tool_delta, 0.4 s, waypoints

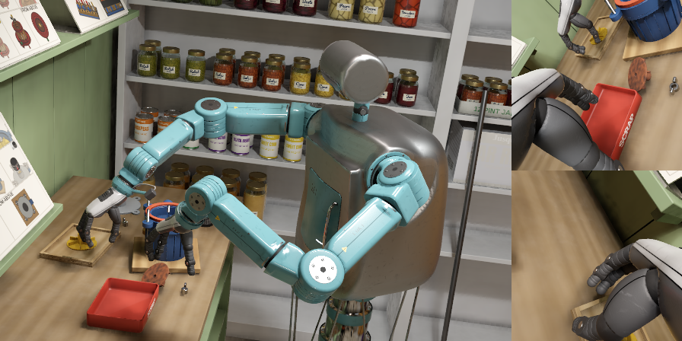R -325 815 1595, 0 100 0, -90 0 -44, 41, tips 15 19 124, 23 75 126, 7 75 125. L -118 744 1376, 3 100 -3, 79 -4 -61, 96, tips 15 10 124, 21 -102 125, 4 -103 125. Base. Camera 1760, 3 35 94, 100 -9 0

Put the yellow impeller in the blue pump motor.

R365514503500500524500t500501500i500500500m500500500 L573373555498499518500t500500500i500499500m500500500 B500500500
